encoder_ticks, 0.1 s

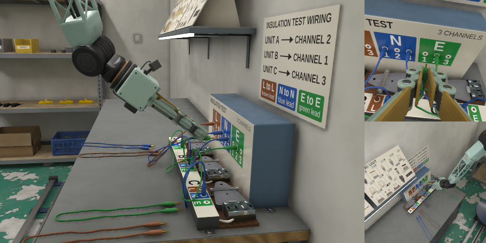R joints -50 49 107 -107 41 -31, 783 573 165, 79 -2 -61, -2 -100 1, 10. Torso joints 157. Base. Camera 618 -262 404, 14 96 -24, 99 -14 1
1478,2602,3261,826,2509,1699,10,157,0,0,2048

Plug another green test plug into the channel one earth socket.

1499,2627,3238,781,2502,1719,0,157,0,0,2048
